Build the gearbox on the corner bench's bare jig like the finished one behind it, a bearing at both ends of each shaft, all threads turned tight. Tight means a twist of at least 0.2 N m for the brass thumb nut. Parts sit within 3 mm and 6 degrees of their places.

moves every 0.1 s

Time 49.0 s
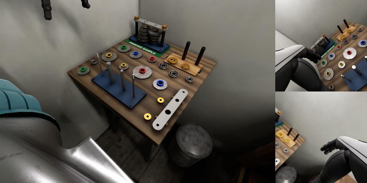C550 R558510305500600500564500577096t515488623i523605624m506606625e583485230 L451532354500600500436500423096t515512623i521394624m504394625e391537316 E540550

hold
hold
Ri501500500
Ri502500500m501500500
Rm502500500
Rm502500500
hold
Ri501500500
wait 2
L499502495501501499500
L497506487502503497500
L493511475504506495500
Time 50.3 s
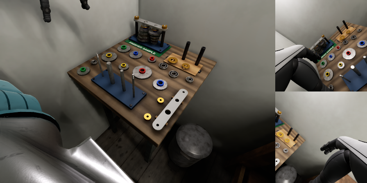C550 R558510305500600500564500577096t515488623i524605624m506606625e583485230 L450533352502600501435502424096t515512623i521394624m504394625e389539314 E540550

L490516465505509492500
L488519458506511491500
L488521456506512491500
L488521455506512490500e493547450
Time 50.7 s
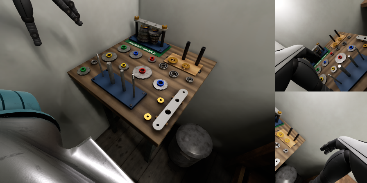C550 R558510305500600500564500577096t515488623i524605624m506606625e583485230 L446540336514598510425517436096t515512623i521394624m504394625e383554297 E540550

L488521455506512490500e502550452
L487521455507512490500
L488521455506512490500
L488521456506512491500e525548461
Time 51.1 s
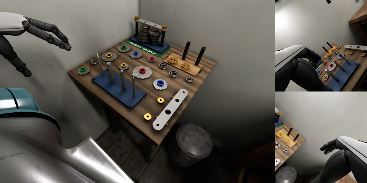C550 R558510305500600500564500577096t515488623i524605624m506606625e583485230 L442549317531594516420535452096t515512623i521394624m504394625e387577278 E540550

L488521457506512491500e526538451
L490517464505510493500e521524450
L492512474503507495500e515512459
L495507485501504497500e509505474
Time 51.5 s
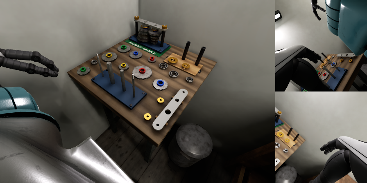C550 R558510305500600500564500577096t515488623i524605624m506606625e583485230 L438555303542589518418546465096t515512623i521394624m504394625e396589259 E540550

L498503494e504501489
L500501499500501500500e500499498
L500500500
hold
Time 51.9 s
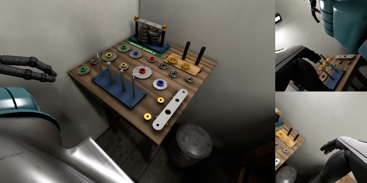C550 R558510305500600500564500577096t515488623i524605624m506606625e583485230 L438557300545588518418548468096t515512623i521394624m504394625e397589256 E540550

hold
R499500500
R497502501500499502500
R494504502501498506500
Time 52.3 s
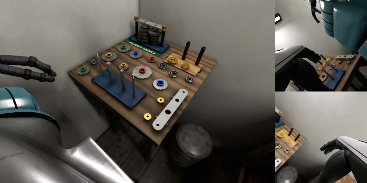C550 R557510305499600500564501577096t515488623i524605624m506606625e583485230 L438556300545588518418548468096t515512623i521394624m504394625e397589256 E540550

R490506502501498511500e506503499
R484508503501497515500e507504498
R479509503501497520500e510507498
R475508503501497525500e512509498
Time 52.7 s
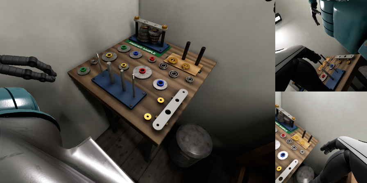C550 R548513306473596501558515580096t515488623i524605624m506606625e587487229 L438557300545588518418548468096t515512623i521394624m504394625e397589256 E540550

R471504502501497529500e514511498
R467499501501498533500e515513498
R465492500500500538500e516515498
R467484499499502543500e519517495
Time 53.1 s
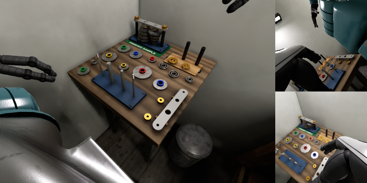C550 R532511307429571501542541581096t515488623i524605624m506606625e593493229 L438557300545588518418548468096t515512623i521394624m504394625e397589256 E540550

R471475499497504547500e520519494
R478465499495506551500e520521493
R489456502492508555500e520523493
R504449506489511558500e520524491
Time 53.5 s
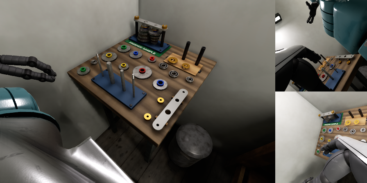C550 R523492307400503507507568573096t515488623i524605624m506606625e601501226 L438557300545588518418548468096t515512623i521394624m504394625e397589256 E540550

R521447509486513560500e520525489
R540451514483515562500e520527487
R560460520480516563500e519528485
R577475524476517564500e517530486
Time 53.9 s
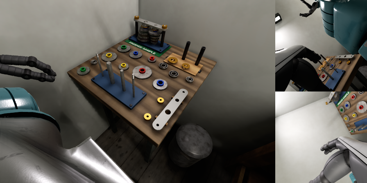C550 R544470315439430537456569558096t515488623i524605624m506606625e609511221 L438556300545588518418548468096t515512623i521394624m504394625e397589256 E540550

R589494526474518565500e516528484
R593515523472519564500
R589534519470518561500
R575544512471517558500
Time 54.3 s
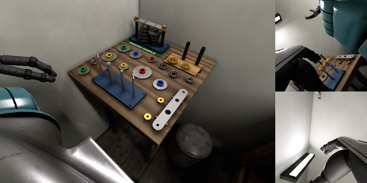C550 R581476325514431571424538552096t515488623i524605624m506606625e615523214 L438557300545588518418548468096t515512623i521394624m504394625e397589256 E540550

R555550505471515554500e505512491
R537553496471513549500e503507493
R527558487470513545500e503505491
R527562475469513542500e504507486
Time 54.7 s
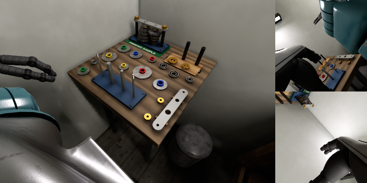C550 R603505323563503578422500563096t515488623i524605624m506606625e617526209 L438557300545588518418548468096t515512623i521394624m504394625e397589256 E540550

R534568463470514539500e506512476
R540569451471514536500e507515464
R540567441473514534500e505515458
R532561436475513533500e502514456
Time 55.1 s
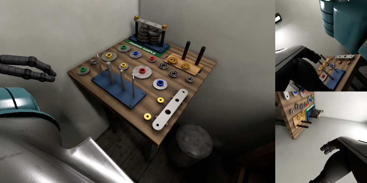C550 R619536300558564551439492579096t515488623i524605624m506606625e619533195 L438556300545588518418548468096t515512623i521394624m504394625e397589256 E540550

R522553435478512530500e499513457
R512544437480510528500
R505536441482509525500
R500527446484507523500
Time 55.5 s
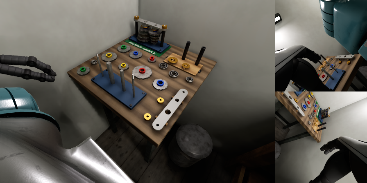C550 R622555272531592522455494589096t515488623i524605624m506606625e618537177 L438556300545588518418548468096t515512623i521394624m504394625e397589256 E540550

R496520451486505520500
R494515458488504517500
R493510465490504515500
R493506471492503512500
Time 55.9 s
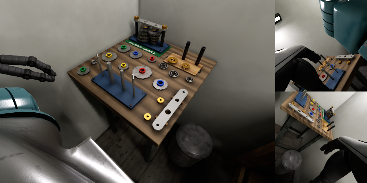C550 R618561254508600505461498592096t515488623i524605624m506606625e614538166 L438556300545588518418548468096t515512623i521394624m504394625e397589256 E540550

R494504478494502509500
R496503485496501506500
R498502492498500504500
hold
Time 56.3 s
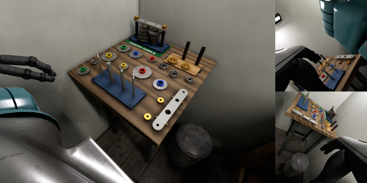C550 R616562248500600500462500592096t515488623i524605624m506606625e613537162 L438556300545588518418548468096t515512623i521394624m504394625e397589256 E540550

hold
hold
B501501502
B502503510
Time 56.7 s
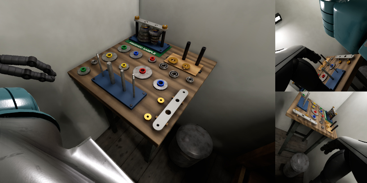C550 R616562248500600500462500592096t515488623i524605624m506606625e613537162 L438556300545588518418548468096t515512623i521394624m504394625e397589256 E540550

B504506521
B506509532
B509512542
B511514551
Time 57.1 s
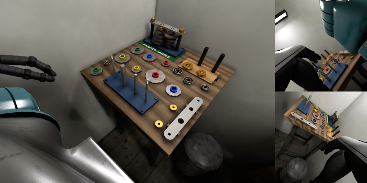C550 R616562248500600500462500592096t515488623i524605624m506606625e612537159 L438556300545588518418548468096t515512623i521394624m504394625e398589257 E540550

B512516559
B513519566
B514521571
B514522575
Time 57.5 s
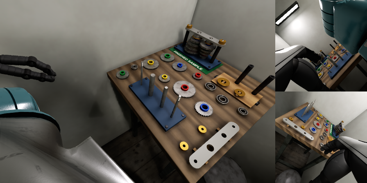C550 R616562248500600500462500592096t515488623i524605624m506606625e611537157 L438556300545588518418548468096t515512623i521394624m504394625e399589257 E540550

B514522577
B515522578
B515522577
R500500500 B514521574
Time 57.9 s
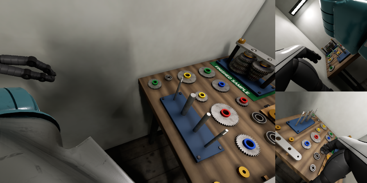C550 R616562248500600500462500592096t515488623i524605624m506606625e611537157 L438556300545588518418548468096t515512623i521394624m504394625e398589257 E540550

B513520570
B513519565
B512517558
B510514550
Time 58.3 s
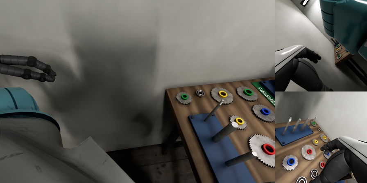C550 R616562248500600500462500592096t515488623i524605624m506606625e612537158 L438556300545588518418548468096t515512623i521394624m504394625e398589256 E540550

B508511540
B506508530
B504505520
B502502509
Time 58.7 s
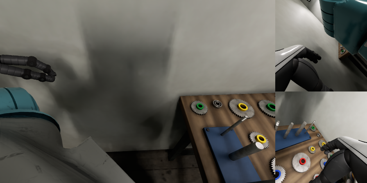C550 R616562248500600500462500592096t515488623i524605624m506606625e613537161 L438556300545588518418548468096t515512623i521394624m504394625e397589256 E540550

hold
hold
hold
hold
hold
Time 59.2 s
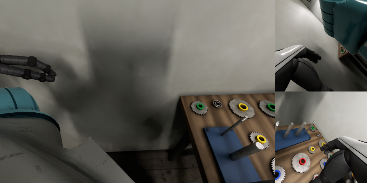C550 R616562248500600500462500592096t515488623i524605624m506606625e613537162 L438556300545588518418548468096t515512623i521394624m504394625e397589256 E540550

hold
E495500
E476500
E445500
E412499
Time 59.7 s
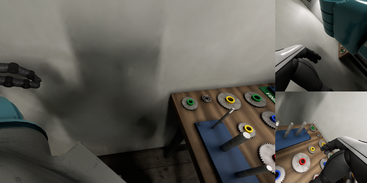C550 R615562259500600500454500589096t515488623i524605624m506606625e619537173 L432556294543588522421548461096t515512623i521394624m504394625e395589247 E535550

E384499
E368499
E365499
E378499
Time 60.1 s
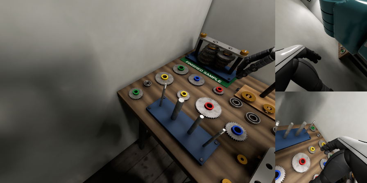C550 R580562320500600500411500547096t515488623i524605624m506606625e632537251 L409557245523588542458548423096t515512623i521394624m504394625e406589185 E500550

E403499
E439499
hold
hold
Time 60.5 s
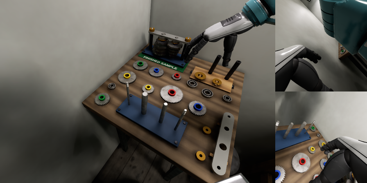C549 R553562338500600500402500521096t515488623i524605624m506606625e622538286 L409557221511588547480548415096t515512623i521394624m504394625e423589162 E484550

hold
hold
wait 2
R501502503t500501500i500496501m500498500
R503507508t500507501i500490501m500493500
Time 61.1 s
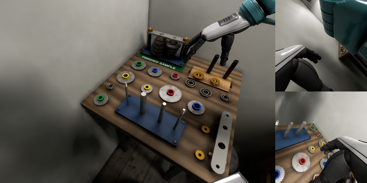C549 R553563339500600500402500520096t515489623i524603625m506605625e622538287 L409557220510588547480548414096t515512623i521394624m504394625e423589162 E484550

R505523514t500512501i500486501m500488500
R507538518t500515501i500488500m500488500
R508546520t500508500i500496500m500489500
R508547520t500505500i500497500m500495500
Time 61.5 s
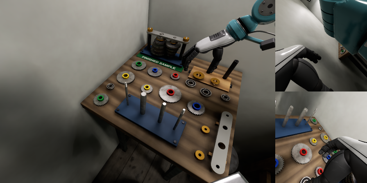C549 R556579347500600500402500520072t515503624i524590626m506591625e621541288 L409557220510588547480548414096t515512623i521394624m504394625e423589161 E484550

R508547520i500499500m500499500
R508545519t500508500i500496500m500498500
R506537514t500501500i500499500
R503526508t500505500i500498500m500497500
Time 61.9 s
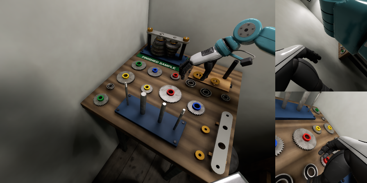C549 R559596354500600500402500520065t515507624i524588626m506589625e619546291 L409557220510588547480548414096t515512623i521394624m504394625e423589161 E484550

R502514504t500498500i500501500m500499500
Rt500498500
hold
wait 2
R500502500
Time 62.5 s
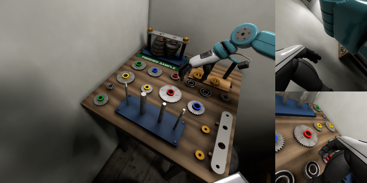C549 R559598355500600500402500520067t515506624i524588626m506588625e618547291 L409557220510588547480548414096t515512623i521394624m504394625e423589161 E484550

R500504500
R500506500
R500506500
R500506500
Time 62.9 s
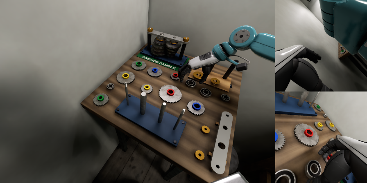C549 R559600355500600500402500520067t515506624i524588626m506588625e618548291 L409557220510588547480548414096t515512623i521394624m504394625e423589161 E484550

R499506500
R499506500
R500506500
R500506500
